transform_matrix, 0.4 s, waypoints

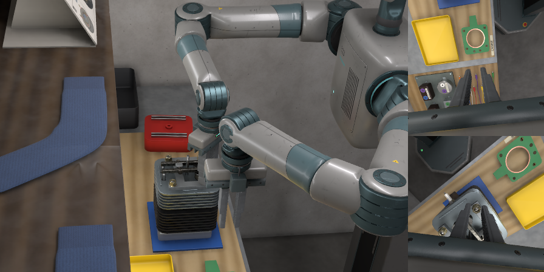R 495 51 236, -1 0 -100, 71 71 -1, 25. L 496 337 340, 0 0 -100, -100 0 0, 22. Base. Camera 796 1455 1394, -16 -80 -58, -99 15 6
right matrix: -0.706 0.708 -0.011 0.495 0.708 0.707 0.001 0.051 0.009 -0.007 -1.000 0.236; gripper: 0.025
left matrix: -0.004 -1.000 0.003 0.496 -1.000 0.004 0.002 0.337 -0.002 -0.003 -1.000 0.340; gripper: 0.022
base: 0.000 0.000 0.000

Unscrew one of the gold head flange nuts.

right matrix: 0.299 0.954 -0.007 0.495 0.954 -0.299 0.008 0.051 0.006 -0.009 -1.000 0.236
